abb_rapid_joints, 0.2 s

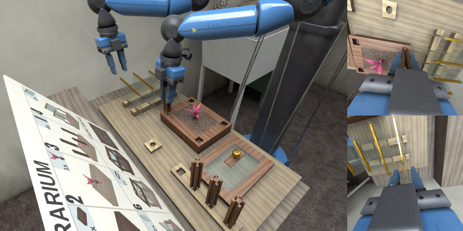R joints 26 23 74 8 -100 -112, 529 -400 178, 1 15 -99, 100 -5 0, 33. L joints -49 33 50 -6 -76 47, 468 -191 131, 15 -1 -99, -5 -100 0, 23. Torso joints 831. Base. Camera 809 249 540, -48 -57 -67, -76 65 -2
T_ROB_R: MoveAbsJ [25.9,23.4,73.7,7.9,-100.3,-112.1], vmax, fine, tool0;
T_ROB_R: g_MoveTo 32.8;
T_ROB_L: MoveAbsJ [-48.8,32.7,49.7,-6.3,-76.2,47.1], vmax, fine, tool0;
T_ROB_L: g_MoveTo 23.1;
Set_torso [830.9];
Set_base [0.0,0.0,0.0];

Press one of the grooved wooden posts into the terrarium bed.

T_ROB_L: MoveAbsJ [-48.8,33.1,48.1,-6.3,-74.9,47.2], vmax, fine, tool0;
T_ROB_L: g_MoveTo 0.0;
Set_base [0.0,-0.1,0.0];
